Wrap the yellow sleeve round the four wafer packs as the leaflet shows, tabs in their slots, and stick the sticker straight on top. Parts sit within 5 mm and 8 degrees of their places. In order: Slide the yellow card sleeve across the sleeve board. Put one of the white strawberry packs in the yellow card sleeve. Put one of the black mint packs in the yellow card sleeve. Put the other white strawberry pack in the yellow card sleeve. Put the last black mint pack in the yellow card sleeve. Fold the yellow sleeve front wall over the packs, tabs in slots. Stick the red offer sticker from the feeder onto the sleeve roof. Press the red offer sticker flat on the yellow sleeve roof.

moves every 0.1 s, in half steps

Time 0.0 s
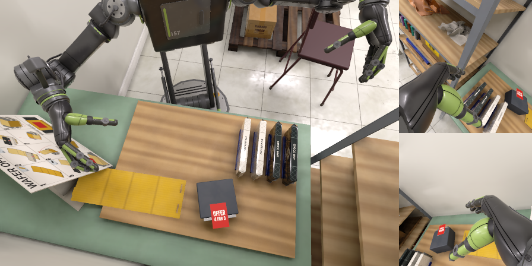C569 R438621290586547478475499403096t515488623i521606624m504606625r487607622l472604602e370654367 L593615341440562450427483566096t515512623i521394624m504394625r487393622l472396602e615637434

R500498502 L500498502
hold
Ri501500500r500489501l500498501
Ri502500500m501500500r500458494l502476507
Ri502500500m502500500r502437467l506446496
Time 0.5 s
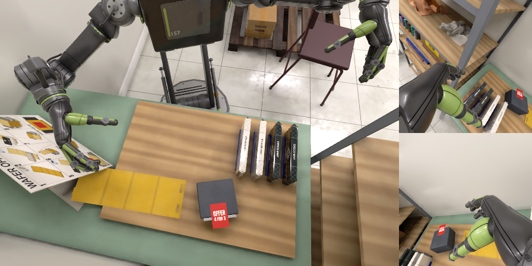C569 R438621291586547478475499403096t515488623i523605624m505606625r487576620l473588608e370654367 L593615341440562450427483566096t515512623i521394624m504394625r487393622l472396602e615637434

Rm502500500r503450448l507439468
Rl505462455
Rl501489465
Rl500500486
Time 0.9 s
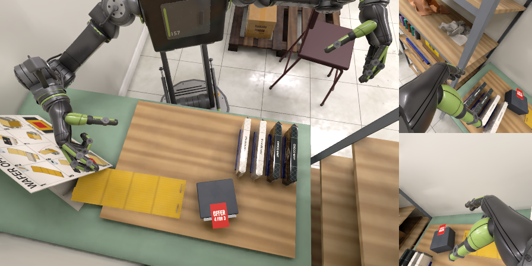C569 R438620291586547478475499403096t515488623i523606624m506606625r490539571l478538564e370654367 L593615341440562450427483566096t515512623i521394624m504394625r487393622l472396602e615637434

Rt500501500i500499500m500499500r500501495l500502494
R509492515502492496500t500512501i500487501m500488500
R525484536505482492500i501492501
R544474559507472486500t500507501i501494500m500490500
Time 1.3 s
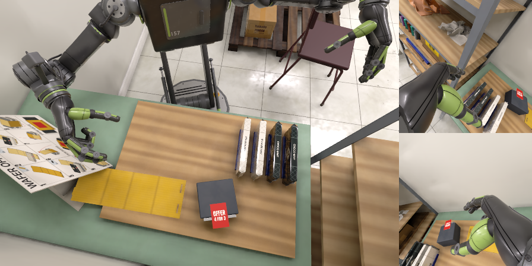C569 R441619294588545484481502402083t515497624i523596625m506597625r490540566l478539560e370654367 L593615341440562450427483566096t515512623i521394624m504394625r487393622l472396602e615637434

R559466576509462481500t500504500i500497500
R564462587516456475500t500511501i500493501m500495500r500500499l500500499
R560460591520456471500t500501500i500499500m500499500
R552458588526458468500t500511500i500494500m500494499r500500498
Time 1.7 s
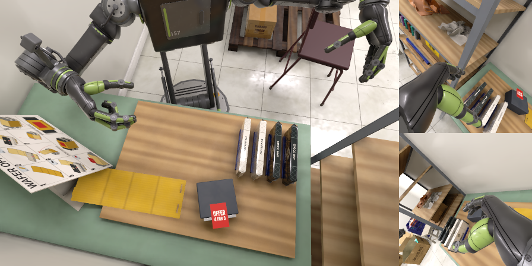C569 R456610316595525520517515403072t515504625i524592626m506591625r490540566l478540559e373656364 L593615341440562450427483566096t515512623i521394624m504394625r487393622l472396602e615637434

R544456581533458466500t500496500i500501500m500501500r500500501l501500500
R535456571537462465500r500500501
R528456560541468465500t500494499
R521456546544472467500
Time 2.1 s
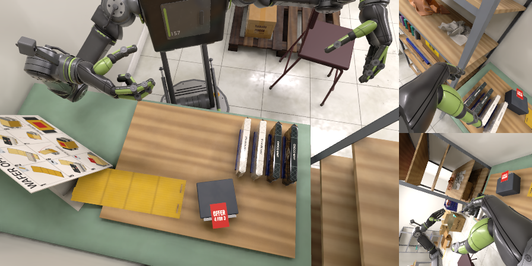C569 R462600331589495545544531416074t515502625i524592626m506592625r490540566l479540559e380660360 L593615341440562450427483566096t515512623i521394624m504394625r487393622l472396602e615637434

R516458533546474467500
R511460519548478467500e535528488
R505462508550480470500
R502466496552482472500
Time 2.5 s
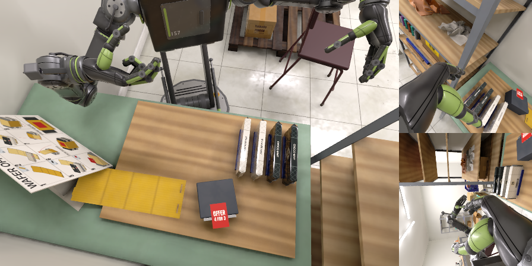C569 R465589335573453550568547444075t515502624i524592626m506592625r490540566l479540559e387665357 L593615341440562450427483566096t515512623i521394624m504394625r487393622l472396602e615637434

R501470486552486474500
R502476478554488476500
R500482470556488476500
R501488462558490478500
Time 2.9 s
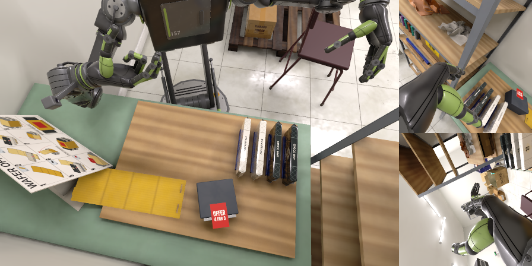C569 R465583329558424529581551472075t515502624i524592626m506592625r490540566l479540559e390669357 L593615341440562450427483566096t515512623i521394624m504394625r487393622l472396602e615637434

R501494456558492480500
R502502450557494482500
R502508446557494482500
R502516444557494482500
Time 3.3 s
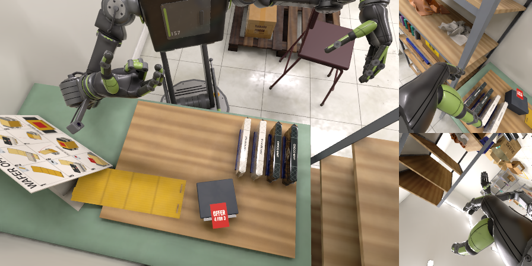C569 R466584316546411495589546499075t515502624i524592626m506592625r490540566l479540559e391671359 L593615341440562450427483566096t515512623i521394624m504394625r487393622l472396602e615637434

R504524442559496484500
R506532440559496486500
R506538440559496486500
R508546440561498488500
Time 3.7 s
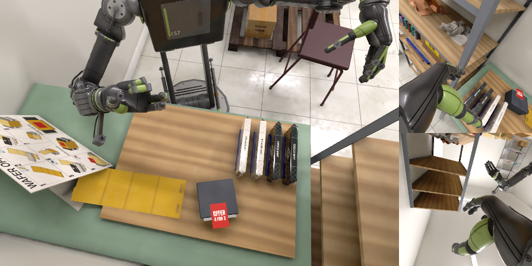C569 R467592300538418457592532520075t515502624i524592626m506592625r490540566l479540559e388670360 L593615341440562450427483566096t515512623i521394624m504394625r487393622l472396602e615637434

R510554443561500488500
R510562447561500488500
R512568449561500490500
R513572453561502492500
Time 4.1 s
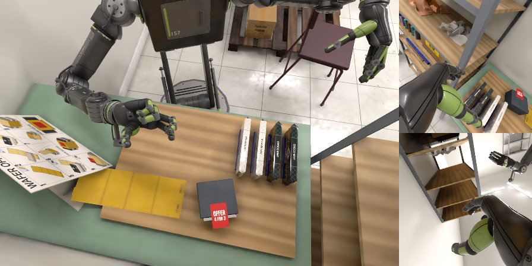C569 R471607287533444424594513531075t515502624i524592626m506592625r490540566l479540559e380662360 L593615341440562450427483566096t515512623i521394624m504394625r487393622l472396602e615637434

R513578459561502492500
R511582465561504492500
R510586469561506494500
R508588475560508496500
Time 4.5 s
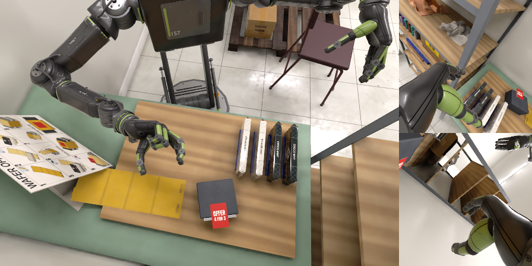C569 R474627278528482406595494529075t515502624i524592626m506592625r490540566l479540559e374643358 L593615341440562450427483566096t515512623i521394624m504394625r487393622l472396602e615637434

R507594480560510498500
R505598486560514498500
R502600494560516500500
R500598502560518502500
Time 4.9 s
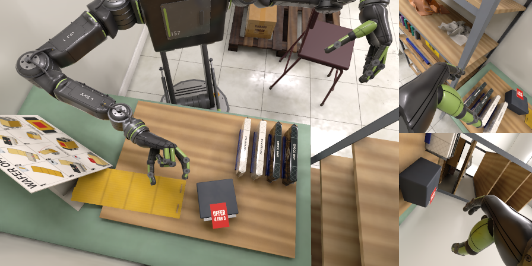C569 R475647275519520404597484516075t515502624i524592626m506592625r490540566l479540559e376629353 L593615341440562450427483566096t515512623i521394624m504394625r487393622l472396602e615637434

R493594510558522502500
R487586515556526504500
R481578519552530508500
R481562519541528509500
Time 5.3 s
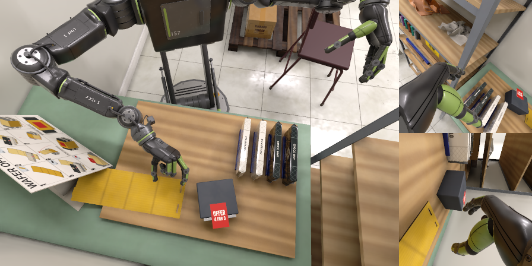C569 R471670278497561421598488487075t515502624i524592626m506592625r490540566l479540559e382619349 L593615341440562450427483566096t515512623i521394624m504394625r487393622l472396602e615637434

R485542517530522506500
R489522511518514503500
R493508508
R498498504502500500500
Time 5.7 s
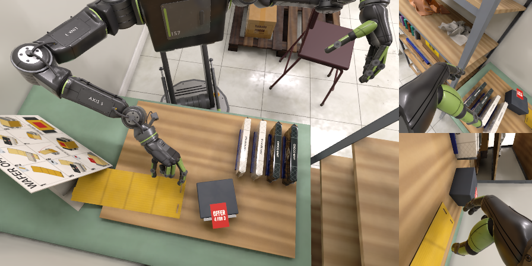C569 R469675280489569429597492478075t515502624i524592626m506592625r490540566l479540559e385616347 L593615341440562450427483566096t515512623i521394624m504394625r487393622l472396602e615637434

hold
hold
R500520502
R502540502500498498500
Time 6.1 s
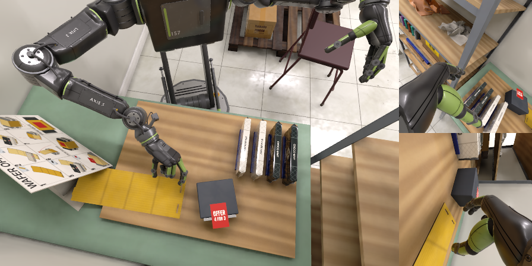C569 R469678280489570429597493478075t515502624i524592626m506592625r490540566l479540559e385617347 L593615341440562450427483566096t515512623i521394624m504394625r487393622l472396602e615637434

R504550504
R502548504498498498500
R500538504
R498528504
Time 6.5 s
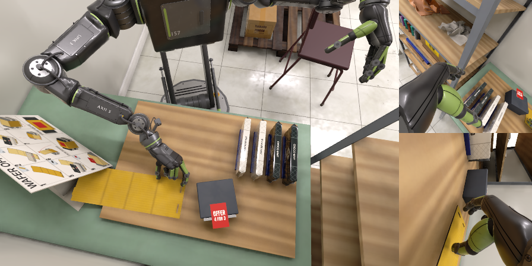C569 R470688281491569428597491479075t515502624i524592626m506592625r490540566l479540559e385625346 L593615341440562450427483566096t515512623i521394624m504394625r487393622l472396602e615637434

R500520502
R500516502
R498510502
hold
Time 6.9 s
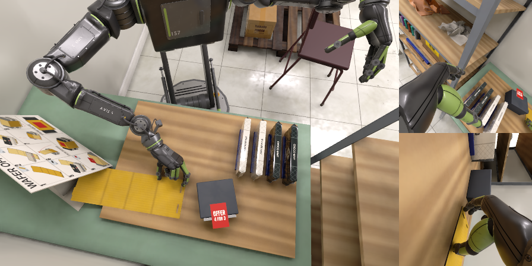C569 R470690281491569428597491480075t513502624i523592626m506592625r490540566l479540559e386628346 L593615341440562450427483566096t515512623i521394624m504394625r487393622l472396602e615637434

hold
Rt502499501i501501499
hold
R496506500t503499501
R496508502502498500500
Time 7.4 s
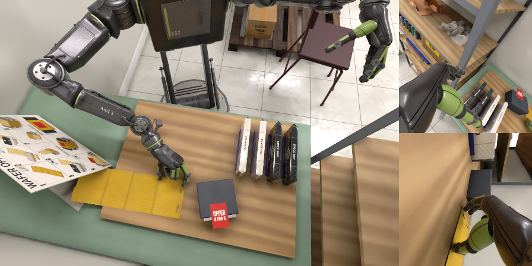C569 R471690281491569428598491480075t513502625i523592625m506592625r490540566l479540559e386629345 L593615342440562450427483566096t515512623i521394624m504394625r487393622l472396602e615637434

R491508509502488500500t504499500
R485510517502476498500
R480508523500470498500t506498500
R478508526500468498500i500498501
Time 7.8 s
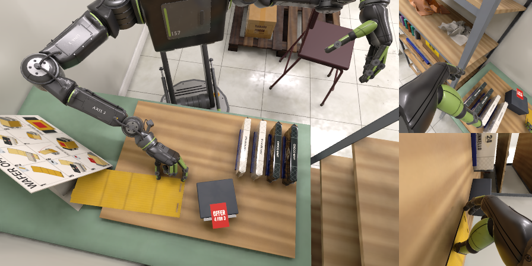C569 R469691284504569427600491497074t511504625i524593625m506592625r490540566l479540559e382627348 L593615341440562450427483566096t515512623i521394624m504394625r487393622l472396602e615637434

R478508530502468498500t509496500
R477508534502468498500
R479508541502468498500t511496500
R479508545504468498500t512496500
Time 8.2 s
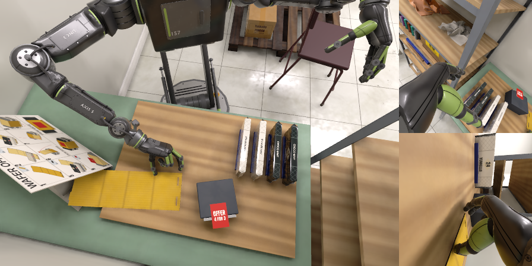C569 R466691292522568430597492522076t510501624i523593626m506592625r490540566l479540559e377622352 L593615341440562450427483566096t515512623i521394624m504394625r487393622l472396602e615637434

R479508547504468500500t513497500
R479508545504468500500t514499500
R481510541504472498500t514500500
R483510535504476498500t515501500i501500499
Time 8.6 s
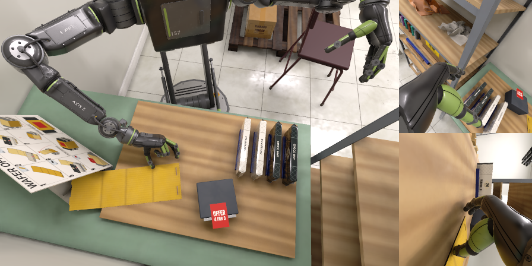C569 R463691300536568437590492543079t511498623i523592626m506592625r490540566l479540559e375617355 L593615341440562450427483566096t515512623i521394624m504394625r487393622l472396602e615637434

R488510525504486498500t515503500
Rt516503501i502500500
Rt517503500
Rt517503500
Rt517504500
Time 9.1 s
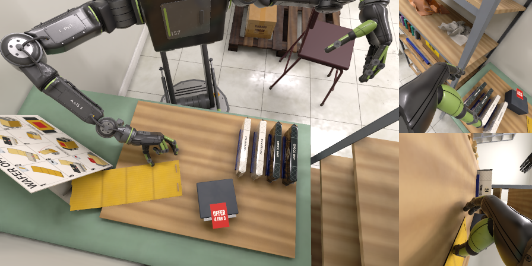C569 R462691302539568438588493547078t512499624i524592625m506592625r490540566l479540559e374616356 L593615342440562450427483566096t515512623i521394624m504394625r487393622l472396602e615637434

R498500500500500500500t518504500
R498496500502504498500t518504500
R500492502506510496500t516504500
R500496500508520497500t512504500i499500500
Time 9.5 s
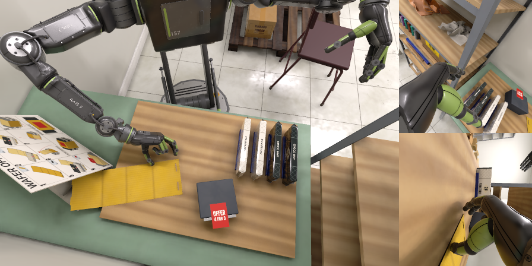C569 R462689301536568437590493544076t520501624i525592625m506592625r490540566l479540559e374615356 L593615341440562450427483566096t515512623i521394624m504394625r487393622l472396602e615637434

R500500494506530498500
R503502492504534498500t507502501
R503502490502536498500t505501501
R501502488502536498500t504500501
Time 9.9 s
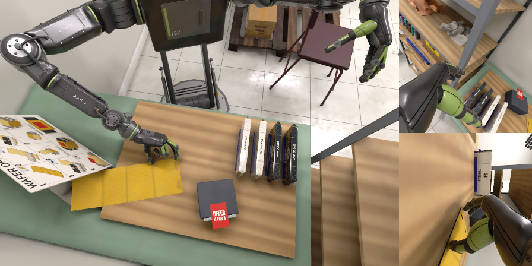C569 R462689299521570431597492522073t522504625i524593625m506592625r490540566l479540559e373617357 L593615342440562450427483566096t515512623i521394624m504394625r487393622l472396602e615637434

R499504486502536498500t502499500
R501504486502536498500t501498500
R499502486502536498500t500497499
R499504486502530500500t499496499
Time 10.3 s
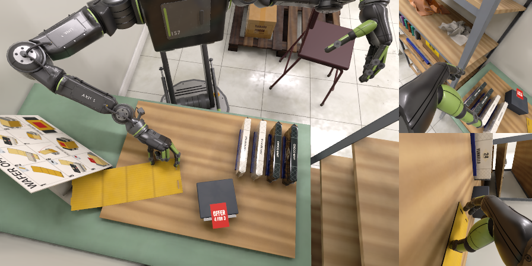C569 R462689295502571429600492495073t521504625i524593625m506592625r490540566l479540559e374624355 L593615342440562450427483566096t515512623i521394624m504394625r487393622l472396602e615637434

R501508490502524500500t498496499
R500514494500516498500t498497500
R498520500t499498500
R496520502t501499500
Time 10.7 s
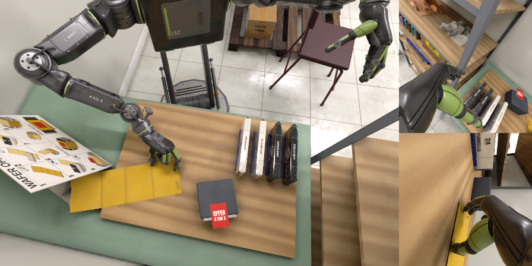C569 R463691294494571429598491483076t515501624i522592625m506592625r490540566l479540559e376627353 L593615342440562450427483566096t515512623i521394624m504394625r487393622l472396602e615637434

Rt502499500
R494516498
Rt504499500i503500500
Rt505499500
R496514502502494502500t505500500i504500500
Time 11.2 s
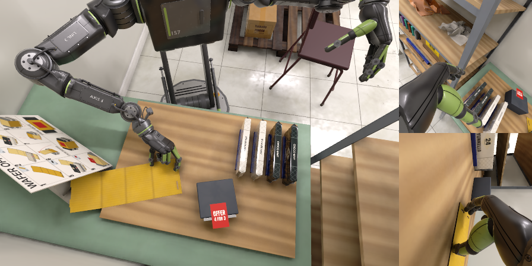C569 R463691294494570429598491483076t513501624i521592625m506592625r490540566l479540559e376628353 L593615342440562450427483566096t515512623i521394624m504394625r487393622l472396602e615637434

R498512506502488502500t506500500
R501510512504482500500i505499501
R505510516504480498500
R507510519502478498500t507502501
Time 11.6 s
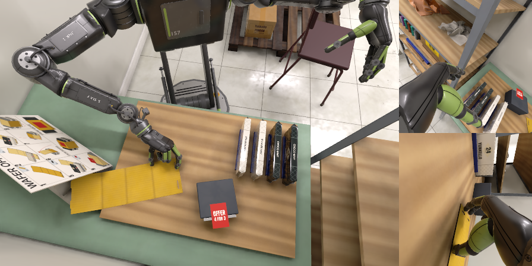C569 R464691296501570429599491493078t513499624i523592626m506592625r490540566l479540559e374626355 L593615341440562450427483567096t515512623i521394624m504394625r487393622l472396602e615637434

R507508521502478500500i503499500
R507508521502478500500 L498498500
R507510521502478500500t508504501
R505510518502480498500t508505501i503501500
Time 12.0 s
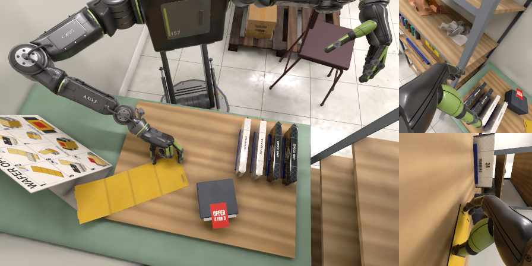C569 R466691299512570430599492509078t513498624i524591626m506592625r490540566l479540559e373624355 L593615341440562450427483566096t515512623i521394624m504394625r487393622l472396602e615637434

R505508516502482498500t509506501
R503508512504488500500t509507501
Rt509507501
R502510506t509508501i502501499
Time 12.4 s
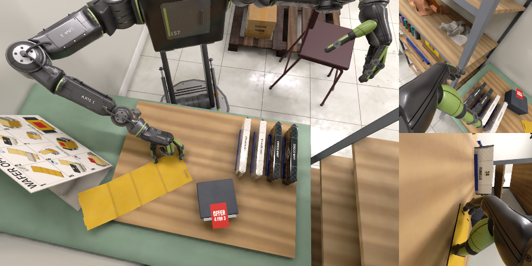C569 R466691301518570431598492517078t514498624i524592626m506592625r490540566l479540559e374622355 L593615341440562450427483566096t515512623i521394624m504394625r487393622l472396602e615637434

hold
Rt508506501i501499500m500499500
R513508511t503510501i500496501m500496500r500500499
R531508520t502519501i499491501m500492499r500500497l500500498
R542506525t503533499i499485500m500487498
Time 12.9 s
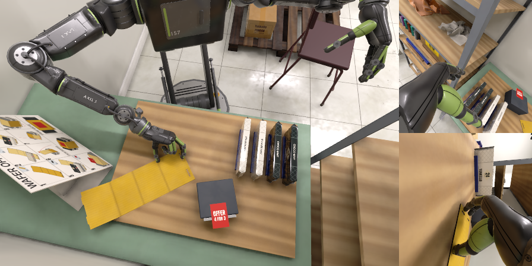C569 R469691303518571432598492517075t512499624i523592625m506588625r490540565l479540559e375623354 L592615341440562450427483566096t515512623i521394624m504394625r487393622l472396602e615637434

R546506525t505544495i499478499m500484497r500500497l500500497
R546506525t506545493i499475499m500487498r500500497
R546504525r500500497l501500498
R546504525t507539493i499472500m500499500r500500497l501501498
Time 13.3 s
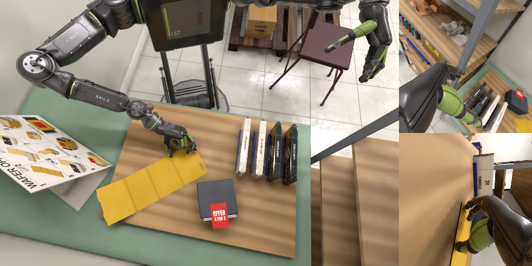C569 R479691308518571432598491517063t510507625i523599624m506571622r490540561l479540556e380626350 L593615341440562450427483566096t515512623i521394624m504394625r487393622l472396602e615637434

R546506525t507533496i499473501m500503501r500500497l500501498
R544506525t506523499i499477502m500507502l500500498
R544506525t506514500i500482502m500510502r500501497l500500498
R546506527500500500500t506509501i500485502m500510502l500501498
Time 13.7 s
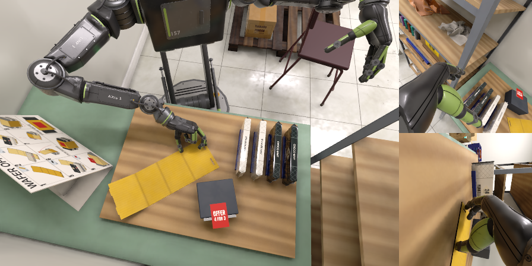C569 R489692312519571432598491517067t509506625i523598625m506578624r491540558l479540553e387629345 L593615341440562450427483566096t515512623i521394624m504394625r487393622l472396602e615637434

R546508527500504500500t506516499i500484501m500504500
R544508529500514502500t507531497i500478501m500494499r499502500
R544506529502522502500t508543493i500473500m500487497r499502500
R538506529502526502500t508544493r499502499
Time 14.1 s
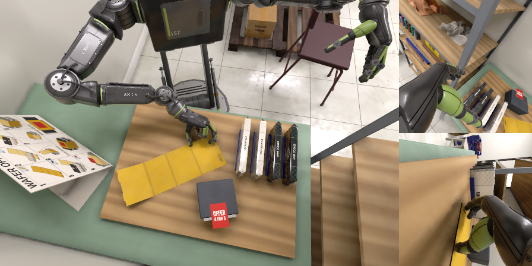C569 R498692318512571430599491507066t509505624i522597625m506576624r490542557l478541552e397635340 L593615341440562450427483566096t515512623i521394624m504394625r487393622l472396602e615637434

R532508524502528502500t508542493
R524508522500530502500t508538493i500471500m500500501
R519506519500530502500t508533495i500473500m500503501l500500499
R515506517502530502500t508529497i500474501m500505502
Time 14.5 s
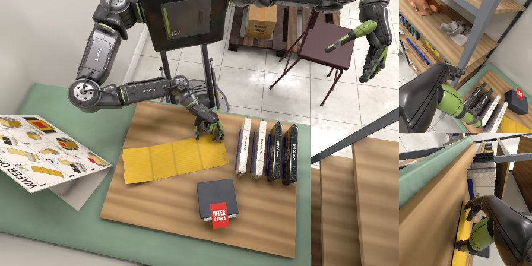C569 R503692321498570429599491488062t508509625i522600624m506571623r490543556l478541551e410642337 L593615341440562450427483566096t515512623i521394624m504394625r487393622l472396602e615637434

R511508515502532502500t507520498i500477501m500507501
R505508512502532502500t507513500i500481502m500509501
R499508510502530504500t507508500i501483502m500509501
R493508510502530504500t507510501m500505501
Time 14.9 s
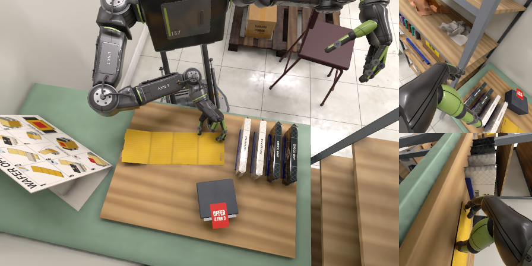C569 R505692324480571432592490463068t508508625i523600624m506582625r490543556l478541551e422647336 L593615342440562450427483566096t515512623i521394624m504394625r487393622l472396602e615637434

R489508509502532504500t507519499i500479502m500498500
R485510507502534504500t508533496i499472501m500490498l500500501
R484510505502532504500t508538493i499469500m500487497
R482510505502530504500m500491498
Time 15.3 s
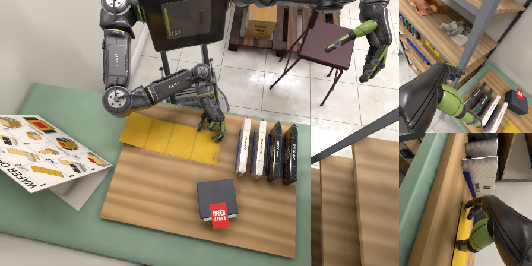C569 R503692326465571439582491443062t508511625i523602624m506574623r490543556l478541551e430652337 L593615342440562450427483566096t515512623i521394624m504394625r487393622l472396602e615637434

R482508505502526504500t508533494i499468501m500498500l501500500
R486508503502518504500t508525496i499470502m500504501
Rt507515499i499475503m500509502
Rt507507500i500478503m500511502
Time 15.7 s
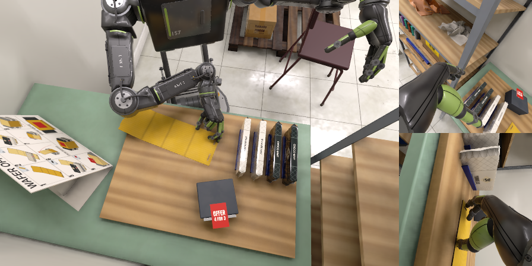C569 R501692327458571444574491433062t508512625i524604623m506575624r490543556l478542551e434654338 L593615342440562450427483566096t515512623i521394624m504394625r487393622l472396602e615637434

Rt507502500i500481502m500510501
Rt507498501i500484503m500508501
R494504502t507501500i500484502m500504500 L498492500
R492492501t507511500i500481502m500498500r500499501l500500501e502484500 L498480500e500484500
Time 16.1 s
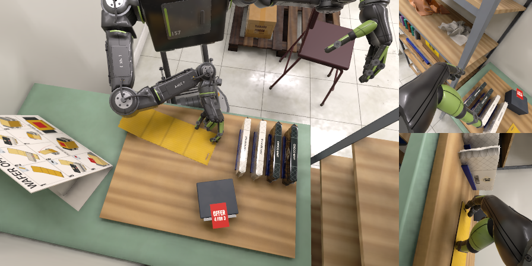C569 R501692326457571444573491433070t509508625i523600624m506586625r490543556l478542551e434654338 L593615341440562450427483566096t515512623i521394624m504394625r487393622l472396602e615636434

R494474502t507527497i500476501m500489498e502468500 L496464502e500470502
R496456502t505541493i499471500m500484497e504458500 L496452502e500456500
R498448502t504542492l501500500e504456498 L498448500e500452498
R500454502t504540493m500495499r500501499e504460500 L498454500e500460498
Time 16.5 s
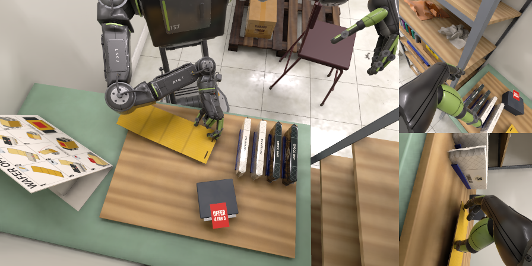C569 R500684326456571445573492432062t512508625i525600624m506572622r490542557l478541552e434646337 L593606341440562450427483567096t515512623i521394624m504394625r487393622l472396602e615627433

R500458502t505535494i497471501m500501501l500500499e504460500 L498458502e500462500
R498458502t505528496i497473501m500505501e504460500 L496458502e500462502
R496460502t505523498i497476502m500507502r500500499e502460500 L496458502e500462502
R496460502t504515499i498480502m500509502e502460500 L496458502e500462502
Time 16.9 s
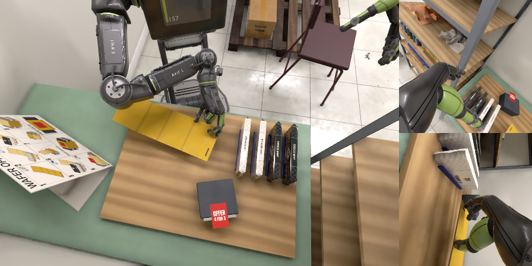C569 R501675326456571445573493433064t512509625i525601624m506575624r490543556l478541551e434637337 L593597341440562450427483566096t515512623i521394624m504394625r487393622l472396602e615619433

R498460502t504512500i498481502m500507501e502462500 L498458502e500462502
R498460502e504462500 L498460502e500464502
R498462502t503521498i498479501m500498499l501500500e504464500 L498462502e500466502
R498472502t503536494i498473500m500491498e502468502 L496470502e500472502
